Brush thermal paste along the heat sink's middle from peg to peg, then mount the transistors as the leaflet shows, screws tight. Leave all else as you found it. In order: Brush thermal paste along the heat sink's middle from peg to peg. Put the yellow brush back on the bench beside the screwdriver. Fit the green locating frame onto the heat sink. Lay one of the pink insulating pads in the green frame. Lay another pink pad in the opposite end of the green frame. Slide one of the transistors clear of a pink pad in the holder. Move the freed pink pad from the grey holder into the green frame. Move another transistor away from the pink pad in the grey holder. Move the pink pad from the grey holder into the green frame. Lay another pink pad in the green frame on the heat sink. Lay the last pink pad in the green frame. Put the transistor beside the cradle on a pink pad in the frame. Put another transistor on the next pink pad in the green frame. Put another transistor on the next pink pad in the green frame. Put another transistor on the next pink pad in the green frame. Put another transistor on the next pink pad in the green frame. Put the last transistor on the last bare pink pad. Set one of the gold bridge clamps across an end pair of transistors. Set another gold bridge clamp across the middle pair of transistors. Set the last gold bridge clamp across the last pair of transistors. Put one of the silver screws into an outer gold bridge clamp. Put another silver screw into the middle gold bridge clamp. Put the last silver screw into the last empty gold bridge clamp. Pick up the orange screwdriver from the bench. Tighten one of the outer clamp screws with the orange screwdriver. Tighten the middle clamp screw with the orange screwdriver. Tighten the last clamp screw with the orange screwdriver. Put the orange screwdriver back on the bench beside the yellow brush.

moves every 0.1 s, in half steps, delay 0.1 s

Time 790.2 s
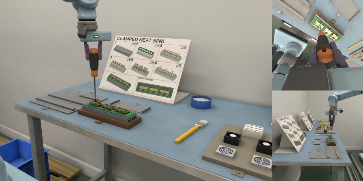C516 R458529455501600500600499506031e404462394

R500508512502596502500
R502508512502596502500
R506508514500598502500
R508508514500600502500
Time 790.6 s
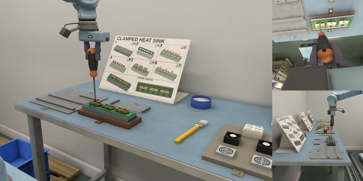C516 R458529457501600500579499439031e406463397

R508508510502602500500
R510508508502602500500
R514508504502602502500
R516508502502602502500
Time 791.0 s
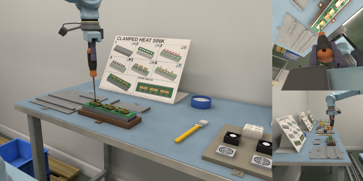C516 R460529459500600499516499401031e407463399

R512508500502604500500
R512508498500604500500
R512508496500604500500
R514508494500604502500
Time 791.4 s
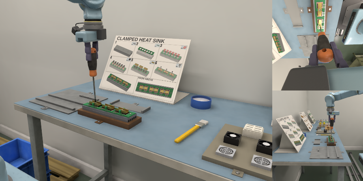C516 R462529459500600500443500418031e408463400

R514508490500606502500
R512508488500604502500
R506508490498604500500
R502508488498598500500
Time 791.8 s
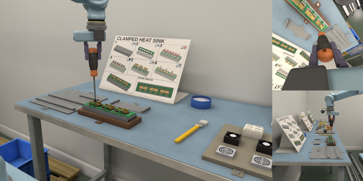C516 R465529457499600501402499482031e408463400

R500508492498564500500
hold
R500508500498504500500
R500508498
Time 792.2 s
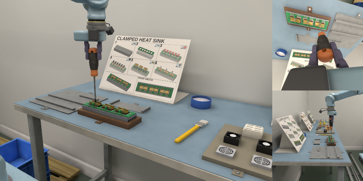C516 R465529456499600500402499519031e407463400

R500506498
R500500502498502500500
R500492504498496500500
R496492508498458498500
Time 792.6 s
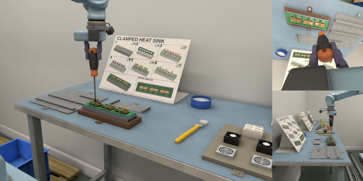C516 R465529456499600500402499519031e407463400

R494496510500418498500
R494500510500400500500
R494502508500398500500
R492502508500398500500
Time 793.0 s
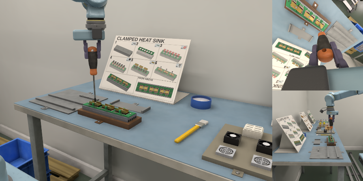C516 R464528458500600500409500459031e408463400

R488500508498400500500
R486500504498398498500
R486500500500398498500
R488500498500398500500
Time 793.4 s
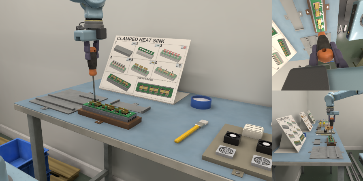C516 R461528459500600500463500407031e407463399

R488500496500398500500
R490500494500400500500
R488500494498402498500
R490502494498402498500
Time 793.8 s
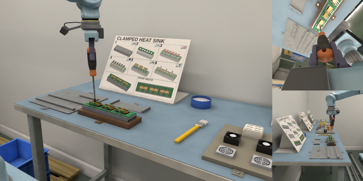C516 R459528458500600500537500407031e406463397

R494500488500400500500
R496500486500404500500
R500500488500404500500
R500500490498406500500
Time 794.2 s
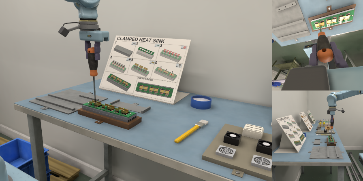C516 R458528456501600500590500456031e404462395

R504500488500406500500
R502500488500404498500
R504500488500406498500
R508500490500406498500
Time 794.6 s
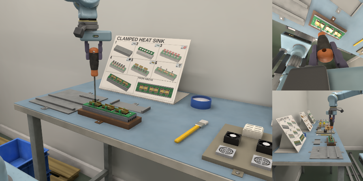C516 R458528454500600500596500526031e404462394

R508500492500404498500
R510498496498406498500
R510498498498406498500
R514500498500406500500
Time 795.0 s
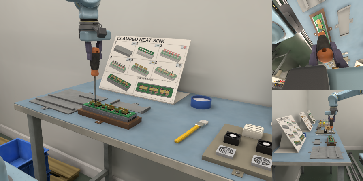C516 R460528452501600500555500583031e405462394

R512500500500406500500
R510504502500428500500
R504508502500464500500
R498510498500512500500
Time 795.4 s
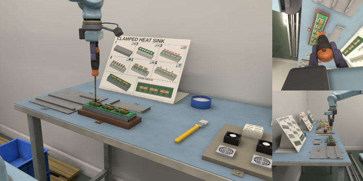C516 R463529452500600501499499600031e406462395

R490510498500560500500
R488510498500588502500
R486508504498596502500
R486508506498596502500
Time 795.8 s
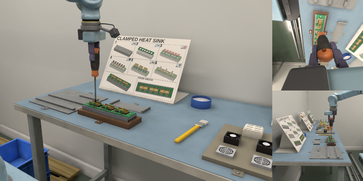C516 R461529452501600501543499590031e404462394

R488508506500596502500
R488508506502596502500
R494508510500596504500
R496508512500598504500
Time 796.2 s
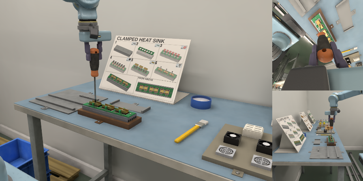C516 R458529453502600501592498540031e404462394

R494508514500598502500
R498508514500596502500
R500508516500596502500
R502508512502598502500
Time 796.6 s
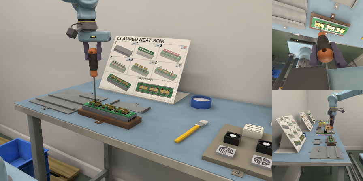C516 R458529456501600499595499469031e405462396

R506508512502598502500
R508508512502600502500
R510508508502600502500
R510508508502600500500
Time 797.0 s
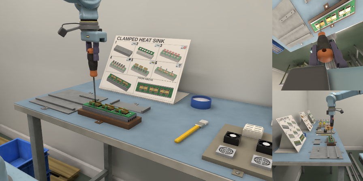C516 R459529459501600499550499413031e406463398

R514508508500600502500
R516508504500604502500
R514508500502604500500
R514508498500604500500
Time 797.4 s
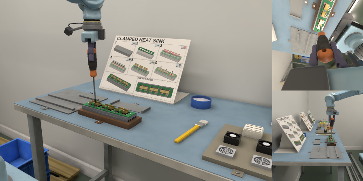C516 R461529459499600500477500403031e407463400

R514508496500604500500
R514508492500606500500
R510508490500604500500
R508508488500604500500
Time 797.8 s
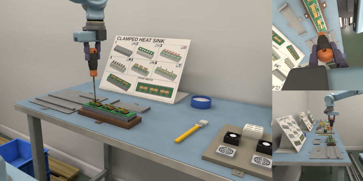C516 R464529459499600500415499447031e408464401

R506508486500606500500
R502508488498598500500
R500508492498562500500
hold
